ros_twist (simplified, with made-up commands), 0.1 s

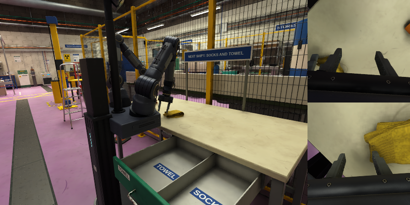R 349 -1 875, -25 8 -97, 81 -54 -25, 56. L 351 180 957, 13 -12 -98, 64 77 0, 71. Base. Camera -467 -935 1249, 60 77 -24, 78 -62 -5

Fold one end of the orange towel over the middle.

right_twist: {linear: {x: 0.000, y: 0.000, z: 0.000}, angular: {x: 0.00, y: 0.00, z: 0.00}}
right_gripper: {position: 0.056}
left_twist: {linear: {x: 0.000, y: 0.000, z: 0.000}, angular: {x: 0.00, y: 0.00, z: 0.00}}
left_gripper: {position: 0.071}
cmd_vel: {linear: {x: 0.000, y: 0.000}, angular: {z: 0.00}}
